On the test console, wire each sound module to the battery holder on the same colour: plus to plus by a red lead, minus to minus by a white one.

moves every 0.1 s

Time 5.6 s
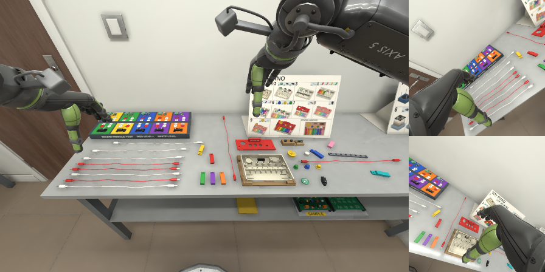C542 R532551336500600500510500599096t515488623i521606624m504606625r487607622l472604602e599527285 L431567324500600499489499401096t515512623i521394624m504394625r487393622l472396602e372558264 E506542

R501499499 L501499499
Rm500498500
Ri498500500m500481499r500489501l500498501
Ri496500500m500456485r500458494l502476507
Ri495500500m502446462r502437467l506446496
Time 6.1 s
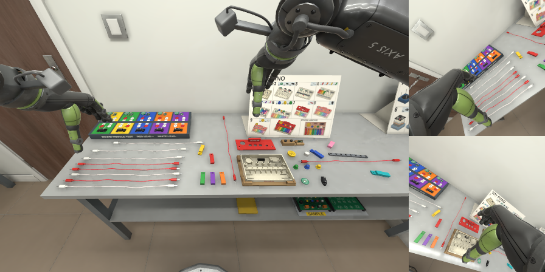C542 R532551336500600499510501599085t515488623i518605624m504570616r487575619l473587608e599527285 L431567324500600499489499401096t515512623i521394624m504394625r487393622l472396602e372558264 E506542

Rm502461457r503451448l507440468
Ri498500500m502484470r502479458l505464455
Rl501490466
Rm500499494
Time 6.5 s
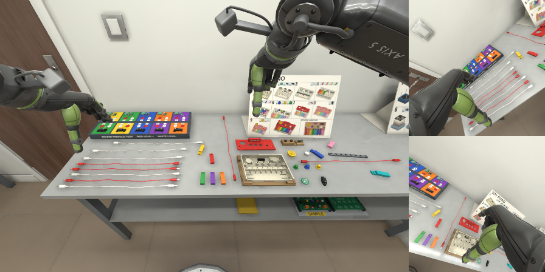C542 R532551336500600499510501599072t515488623i515605624m506544578r490539570l478538564e599527285 L431567324500600499489499401096t515512623i521394624m504394625r487393622l472396602e372558264 E506542

Rm500500496r500500498l500501495
Rr500500498l500501497 Lm500502500
Rr500500498l501500498 Li498500500m500519499r500511501l500502501
Rr500500498l501500499 Li496500500m500544485r500542494l502524507
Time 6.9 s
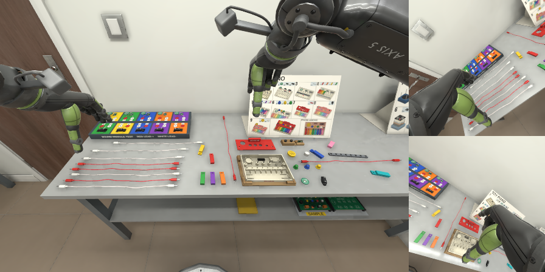C542 R532551336500600499510501599072t515488623i515606624m506544575r490539568l479539560e598527285 L431567324500600499489499401096t515512623i520394624m504408625r487402622l472398604e372558264 E506542

Li495500500m501554462r502563467l506554496
Lm502539457r503549448l507560468
Rr500501499 Li498500500m502516470r502521458l505537455
Lm501504488l501510466
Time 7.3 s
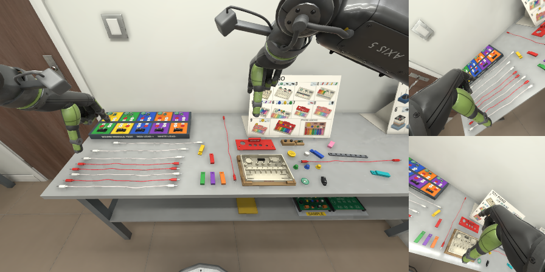C542 R532551336500600499510501599072t515488623i515606624m506544575r490540567l479539560e599527285 L431567324500600499489499401072t515512623i516395624m506456579r490460572l479463569e372558264 E506542

Lm500501494
Rt500501500i500499500 Lt500499500i500501500m500500496r500499495l500499494
R503502498t500512502i500489502 L508500501t500488501i500511501
R505508498t500512501i500487501 L517502504t500485501i500513501l501499498
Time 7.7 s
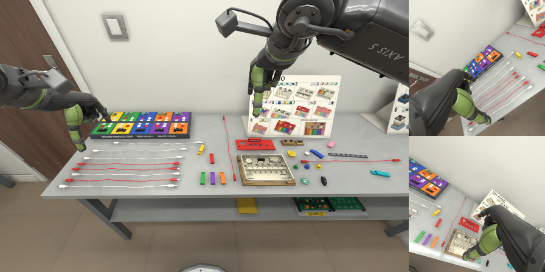C542 R532552336500600500510500599061t515495624i515598625m506544575r490540567l479539560e599527285 L433568325500600499489499401060t515505624i515403625m506456575r490460566l478461560e373558265 E506542

R505509499t500514501i500485501 L518502504t500486501i500515501
Rt500511500i500488500 L510501502t500487500i500514500
Rt500512500i500488500 Lt500487500i500513500
Rt500512500i500489500 Lt500487500i500512500
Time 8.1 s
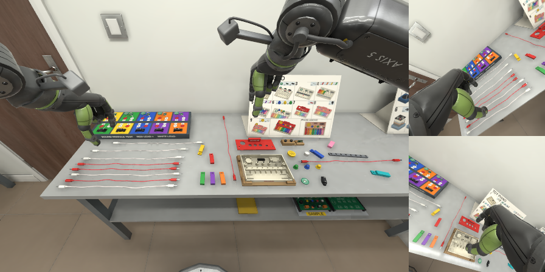C542 R533554336500600499510501599037t515510625i515581625m506544575r490540567l479539560e600528285 L436568325500600499489499401034t515488624i515420625m506456575r490459566l479461560e375559270 E506542

Rt500511500i500488500 Lt500489500i500512500
Rt500509500i500488500 Lt500491500i500512500
Rt500509500i500489500 Lt500491500i500507500
R503499499t500510500i500495500 L502498499t500492500i500505500
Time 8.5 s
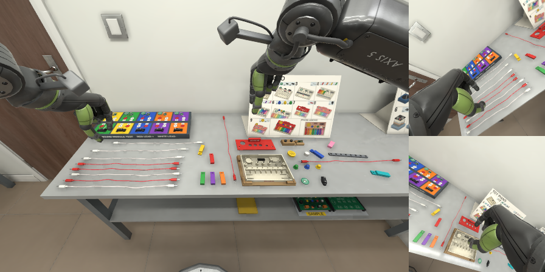C542 R533554336500600499510501599018t515522625i516567626m506544574r490540567l479539560e600528285 L436568326500600499489499401016t515476625i516433625m506456574r490459566l479461560e375559270 E506542

Rt500504499i500495499r500500499 Lt500496500
Rt501517495i502480494m500500497r500500497l500500498 Lt500500499
Rt500506498i500493498m500500499r500500499l500500499 Lt501492498i501509498m500500498r500500499l500500499
Rt501516496i502487496m500500498r500501498l500500498 Lt500499500i500501500m500500499r500501500l500501500
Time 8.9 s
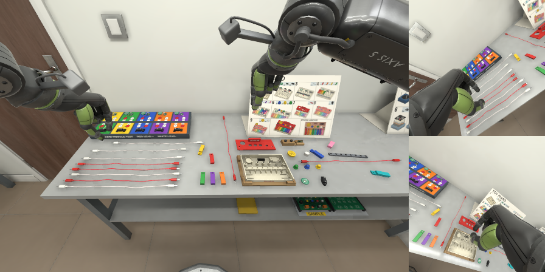C542 R533554336500600499510501599000t516535622i517555622m506544573r490540565l479539558e600528285 L436568325500600499489499401007t516470623i516439625m506456573r490459566l479461559e375559271 E506542

Rt500496501i499506502m500500501r500500501l500500501 Lt500492498i500507498m500500499r500500499l500500499
R500499498500500501500t499493503i498511503m500500502 Lt499502501i499498501m500500501r500500501l500500501
R497501497499500503500m500500502 Li499497501
R494502496498499506500
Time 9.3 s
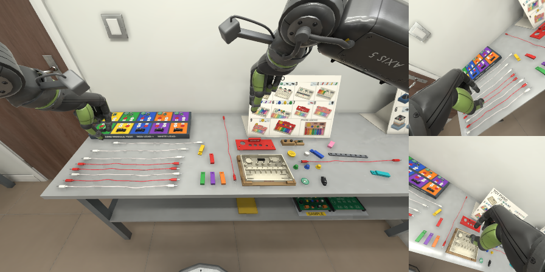C542 R532554335497600498510502599009t515530624i515563625m506544574r490540566l479539559e600529285 L436568326500600499489499401009t515470624i515437625m506456574r490460566l479461560e375559271 E506542

R490504495497498510500e505504498
R487505493496499513500e507505497 Li500499500
R484504490494499516500e507507498
R480503488493499520500e508510498
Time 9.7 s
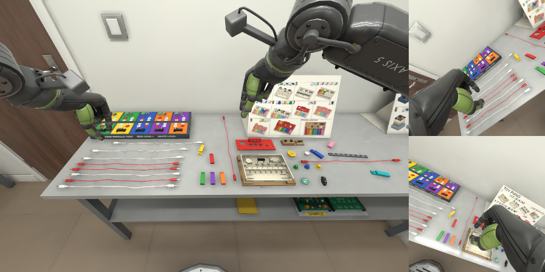C542 R525556332477597491507511599010t515529625i515564625m506544574r490540566l479539559e603531284 L436568326500600499489499401010t515471624i515436625m506456574r490460567l478461560e375559271 E506542

R477501487491499523500e509511497
R476498485489500526500e510512496
R475493483487501529500e512513495
R474487481485503532500e513514494
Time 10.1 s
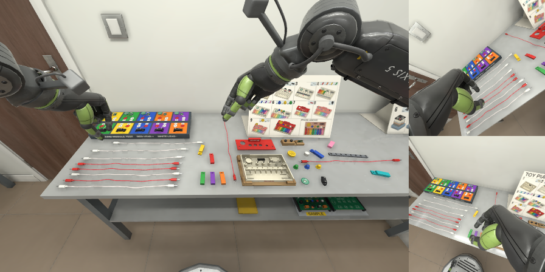C542 R512554325442578476499529596010t515529625i515564625m506544574r490540566l479539559e607536283 L436568326500600499489499401010t515471624i515436625m506456574r490460567l478461560e375559271 E506542

R476481481482504535500e513515493
R479474481479505537500e514517492
R484466484477506538500e514517491
R491459489474508540500e515518489
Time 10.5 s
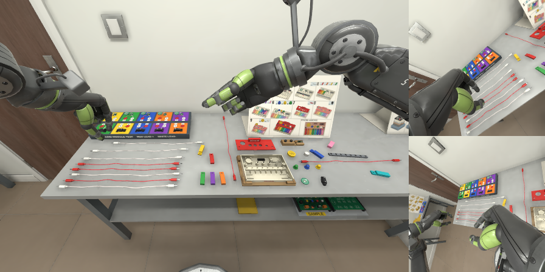C542 R502540318410527466484554583010t515529625i515564625m506544575r490540566l479539559e612542280 L436568326500600499489499401010t515471624i515436625m506456574r490460567l478461560e375559270 E506542

R499454495471509542500e515519488
R508451502468510543500e515519487
R519451509466511544500e514519486
R530455518463512544500e515520484
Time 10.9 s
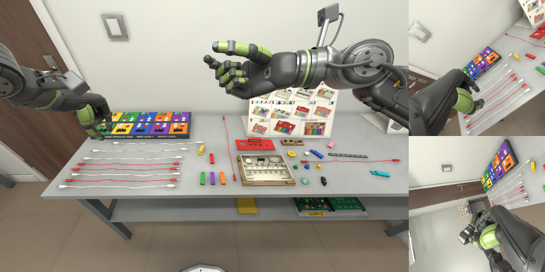C542 R507518321412455485455570556010t515529625i515564625m506544575r490540566l479539559e618550274 L436569326500600499489499401010t515471624i515436625m506456574r490460567l478461560e375559271 E506542

R541460526462512545500e514518483
R551469533461513545500
R560481537460513545500
R560494538457511547500
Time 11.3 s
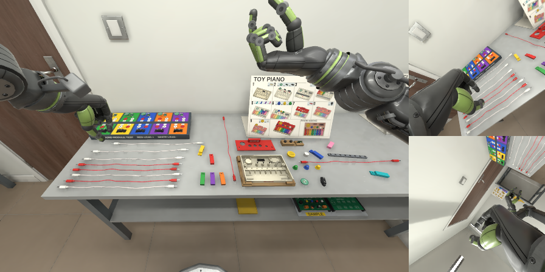C542 R531506338459418539421553529010t515529625i515564625m506544575r490540566l479539559e624557267 L436569326500600499489499401010t515471624i515436625m506456574r490460567l478461560e375559270 E506542

R548503536454506550500 L501498499
R527510531452498552500
R508518525453492552500
R496525520454490551500e486510520
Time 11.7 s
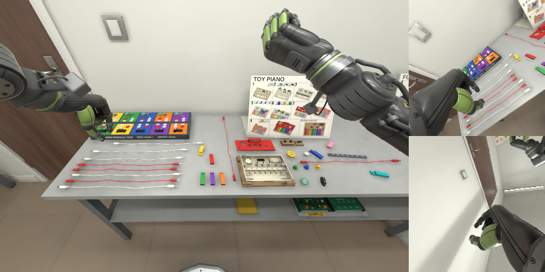C542 R542513353507455589400495505010t515529625i515564625m506544575r490540566l479539559e622562268 L436569326500600499489499401010t515471624i515436625m506456574r490460567l478461560e375559270 E506542

R490532515454491549500
R489537509455494546500
R492542505456497543500e487511514
R499548502457501540500e494509506
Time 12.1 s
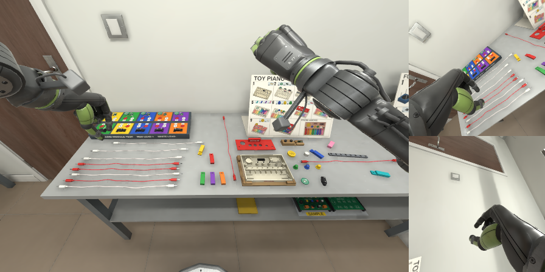C542 R538532357506526596423440522010t515529625i515564625m506544575r490540566l479539559e617566276 L436568326500600499489499401010t515471624i515436625m506456574r490460567l478461560e375559271 E506542

R506550499458506537500e497508502
R510549495459509534500e497509501
R510547490461511531500e499508499
R508543486464512527500e499507499
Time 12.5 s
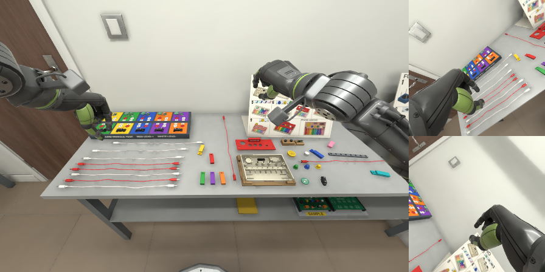C542 R541556354491576564460438568010t515529625i515564625m506544575r490540566l479539559e616570276 L436568326500600499489499401010t515471624i515436625m506456574r490460567l478461560e375559271 E506542

R506538484467513523500e500506499
R505534482470513520500
R504530481472513518500
R504525481475512515500
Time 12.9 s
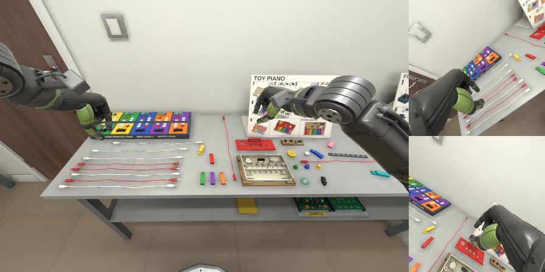C542 R542571345474592530490467594010t515529625i515564625m506544575r490540566l479539559e616573275 L436568326500600499489499401010t515471624i515436625m506456574r490460567l478461560e375559271 E506542

R503521482479511511500
R503517483482510509500
R502513485484508507500
R502510488487506505500
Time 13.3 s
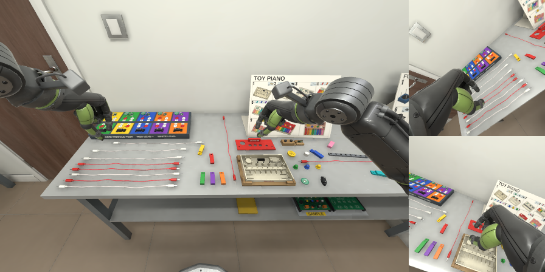C542 R543578338465593509506493600010t515529625i515564625m506544575r490540566l479539559e615575275 L436568326500600499489499401010t515471624i515436625m506456574r490460567l478461560e375559271 E506542

R502507491491505504500
R501504493495503502500
R501501496497501501500
hold
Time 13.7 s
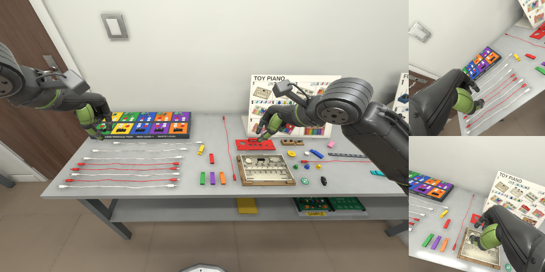C542 R543580336462593503510500599010t515529625i515564625m506544575r490540566l479539559e615575274 L436568326500600499489499401010t515471624i515436625m506456574r490460567l478461560e375559271 E506542

R501499499500500500500
hold
R500499499
L501499499
L507501504500500498500
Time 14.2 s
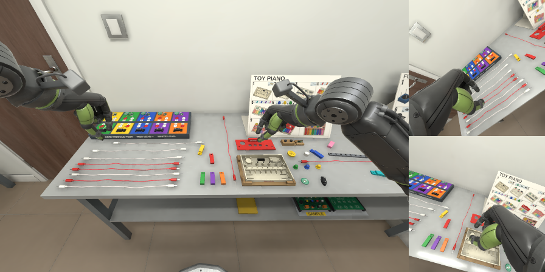C542 R543580336463593504510500599010t515529625i515564625m506544575r490540566l479539559e615575275 L436568326500600499489499401010t515471624i515436625m506456574r490460567l478461560e375559271 E506542

L519504511501500495500
L533508519501500492500
L545512524500500489500
L554514525499500486500
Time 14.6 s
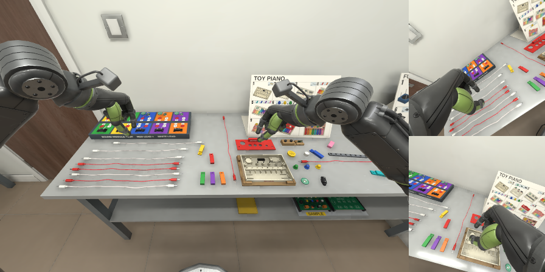C542 R543580336463593504510500599010t515529625i515564625m506544575r490540566l479539559e615575274 L452573334514599499489500401010t515471624i515436625m506456574r490460567l478461560e381563281 E506542

L560515523499500485500
L560514518499499485500
L555513512499499487500
L544510507499500490500
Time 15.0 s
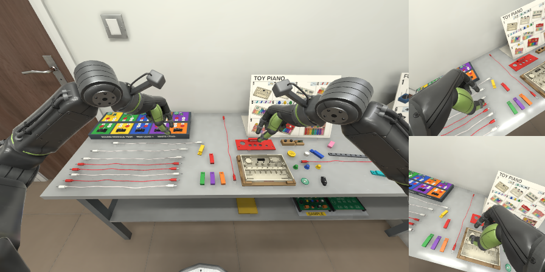C542 R543580336463593504510500599010t515529625i515564625m506544575r490540566l479539559e615575274 L477579341533594496490500401010t515471624i515436625m506456574r490460567l478461560e394571294 E506542

L529506503499500493500
L513502501
hold
hold
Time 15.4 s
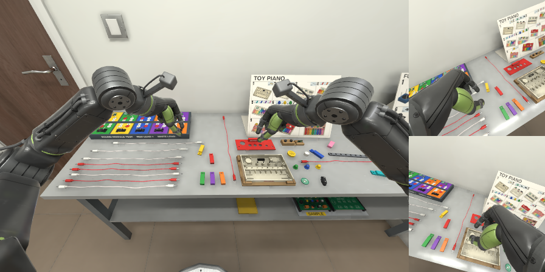C542 R543580336463593504510500599010t515529625i515564625m506544575r490540566l479539559e615575274 L483580342537593496490499401010t515471624i515436625m506456574r490460567l478461560e399574298 E506542

hold
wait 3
R500499499 L499499498
hold
hold
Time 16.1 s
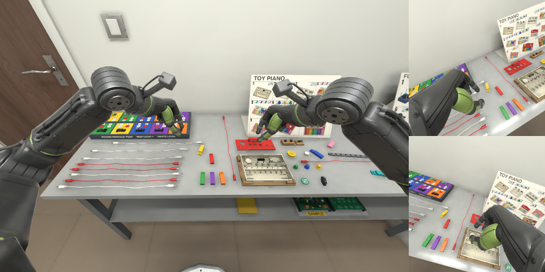C542 R543580336463593504510500599010t515529625i515564625m506544575r490540566l479539559e615575274 L483580342537593496490500401010t515471624i515436625m506456574r490460567l478461560e399574297 E506542

hold
R500502499e500503500 L500502499e499502500
R500509499e500510500 L500509499e499509500
R500517499e500518500 L500517499e499517500
R500523499e500524499 L500523499e499523499
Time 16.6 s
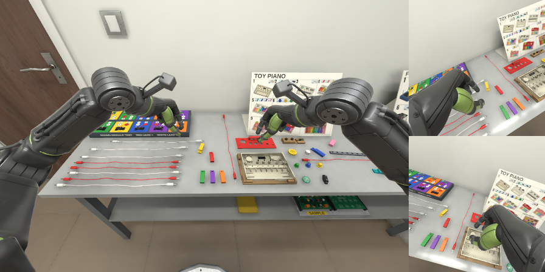C542 R543580336463593504510500599010t515529625i515564625m506544575r490540566l479539559e615575274 L483581342537593496490500401010t515471624i515436625m506456574r490460567l478461560e398573297 E506542

R500525499e500524498 L500524499e499524498
R500521499e500520499 L500520499e499521499
R500518499e500518500 L500518499e500519500
R500516499e500518501 L500517499e500519500
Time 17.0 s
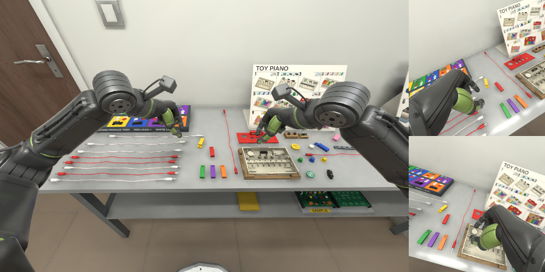C542 R543582336463593504510500599010t515529625i515564625m506544575r490540566l479539559e616576274 L483582342537593496490500401010t515471624i515436625m506456574r490460567l478461560e398574297 E506542

R500512499e499516502 L500513499e501517502
R500505499e499510503 Le501510502
hold
L500498500
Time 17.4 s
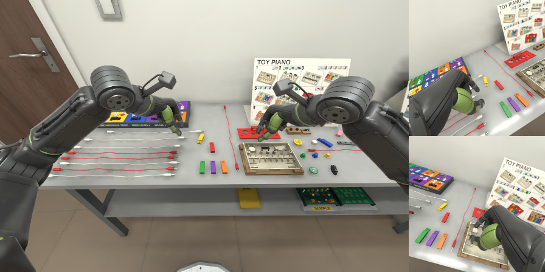C542 R543580336463593504510500599010t515529625i515564625m506544575r490540566l479539559e615575274 L483580342537593496490500401010t515471624i515436625m506456574r490460567l478461560e398573297 E506542

hold
hold
B500501500
B502506501
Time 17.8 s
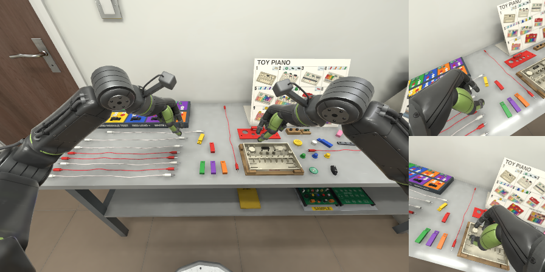C542 R543580336463593504510500599010t515529625i515564625m506544575r490540566l479539559e615575274 L483580342537593496490500401010t515471624i515436625m506456574r490460567l478461560e398573297 E506542

B506514503
B511524505
B515534506
B519543508
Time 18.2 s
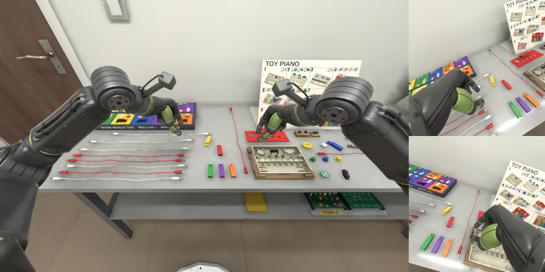C542 R543580336462593504510500599010t515529625i515564625m506544575r490540566l479539559e614575275 L482580342537593496490500401010t515471624i515436625m506456574r490460567l478461560e397573298 E506542

B521550509
B523556510
B525559511
B526562512
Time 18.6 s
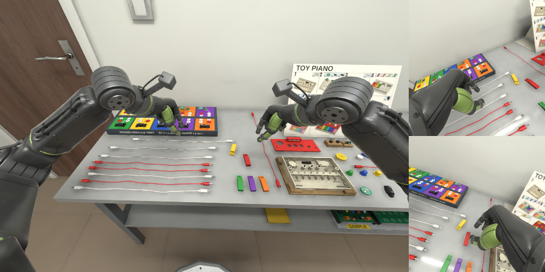C542 R543580336463593504510500599010t515529625i515564625m506544575r490540566l479539559e615575275 L482580342537593496490500401010t515471624i515436625m506456574r490460567l478461560e398573298 E506542

B526563512
B526562512
B525560511
B524556510
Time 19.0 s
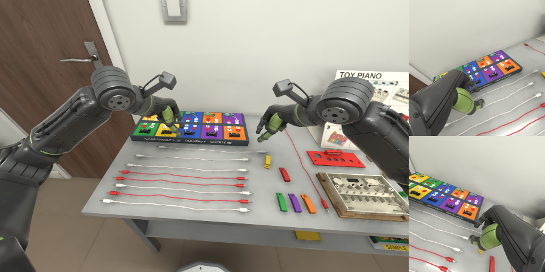C542 R543580335463593504510500599010t515529625i515564625m506544575r490540566l479539559e616575274 L483580342537593496490500401010t515471624i515436625m506456574r490460567l478461560e399573297 E506542

B522550509
B518543509
B515535507
R502499498 B511526505
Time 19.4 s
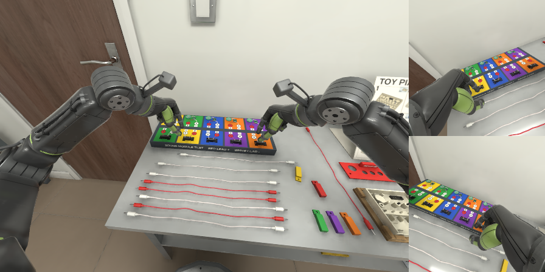C542 R543580335463593504510500599010t515529625i515564625m506544575r490540566l479539559e616575274 L483580341537593496490499401010t515471624i515436625m506456574r490460567l478461560e399573297 E506542

B507516503
B503507501
hold
hold
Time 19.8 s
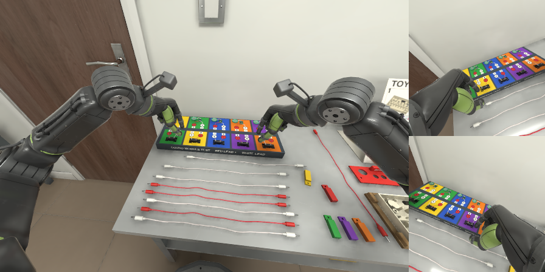C542 R543580335463593504510500599010t515529625i515564625m506544575r490540566l479539559e616575274 L483580342537593496490500401010t515471624i515436625m506456574r490460567l478461560e399573297 E506542

hold
hold
R476505498500500503500 L490507496500501499500t500495500i500505500
R453512496500500506500 L481514491500502499500
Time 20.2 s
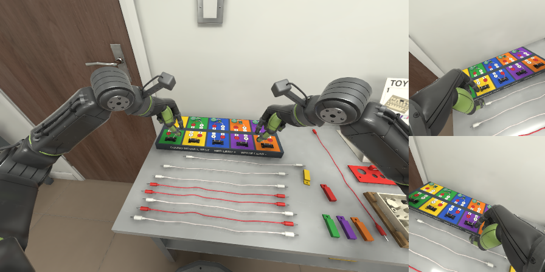C542 R540581336461592504510500599010t515529625i515564625m506544575r490540566l479539559e613576276 L481581341537593496489500401009t515470624i515437626m506456574r490460567l478461560e397574296 E506542

R441514494500500506500 L476517489500502499500t500495500i500505500
R441514494500500506500 L477517490500502499500t500495500i501506500
R443515494501500507500 L478517490500502499500t500495500i501505500
R444515495501500507500 L478517490500502499500t500495500i501506500
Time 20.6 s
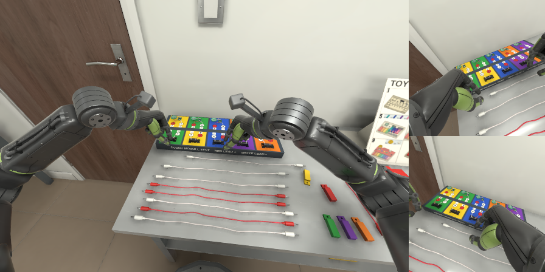C542 R515587334452588503510502599010t515529625i515564625m506544575r490540566l479539559e599583286 L472589337539592495486500401000t515463625i516444626m506456574r490460567l478461560e387576284 E506542

R444514494500500507500 L478517490500502499500t500495500i500505500
R443514494500499507500e461514514 L479517490500502499500t500495500
R443514494501499508500e461514511 L481517491t500495498i501506498m500500499r500500499l500500499
R445515495501500507500e459515508 L483518492500501499500t500494498i501506498m500500497r500500497l501500498
